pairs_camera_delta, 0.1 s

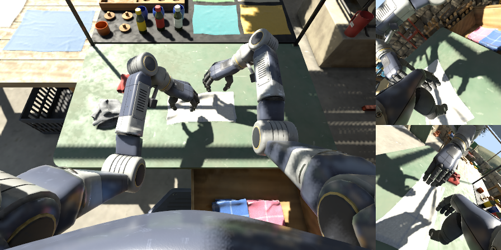R 119 -149 754, 0 44 90, -100 0 0, 48, tips 15 15 124, 21 78 125, 4 79 125, -12 79 122, -27 80 109. L -17 -66 715, 0 44 90, -100 0 0, 48, tips 15 -15 124, 21 -79 126, 4 -78 125, -13 -79 122, -28 -80 109. Base. Head 0 64. Camera 1480, 0 -43 -90

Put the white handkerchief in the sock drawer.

R: position x=-10 y=-3 z=+4 rotation rx=+0.3 ry=+0.0 rz=+0.1 grip=+1 thumb thumb_x=+0 thumb_y=+0 thumb_z=+0 index index_x=+0 index_y=+0 index_z=+0 middle middle_x=+0 middle_y=+0 middle_z=+0 ring ring_x=+0 ring_y=+0 ring_z=+0 little little_x=+0 little_y=+0 little_z=+0 | L: position x=+13 y=+2 z=+2 rotation rx=+0.0 ry=+0.0 rz=+0.0 grip=+1 thumb thumb_x=+0 thumb_y=+0 thumb_z=+0 index index_x=+0 index_y=+0 index_z=+0 middle middle_x=+0 middle_y=+0 middle_z=+0 ring ring_x=+0 ring_y=+0 ring_z=+0 little little_x=+0 little_y=+0 little_z=+0 | base forward=+0 left=+0 turn_left=+0.0 | head pan=+0.0 tilt=-0.1
